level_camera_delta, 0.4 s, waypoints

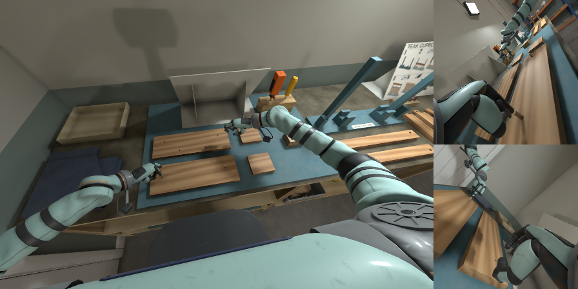R 68 514 407, -43 90 6, -89 -43 13, 11, tips 14 22 91, 15 56 92, 6 36 62. L -216 536 220, 21 94 25, -61 33 -72, 0, tips 18 -37 68, 15 -39 104, 5 -37 62. Base. Head -10 52. Camera 596, 1 83 56, 100 -1 0

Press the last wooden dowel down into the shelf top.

R500500500500500500501t500500500m500500500 L501515500500500500500t501499500i500500500m500500500 B500500500 E501500
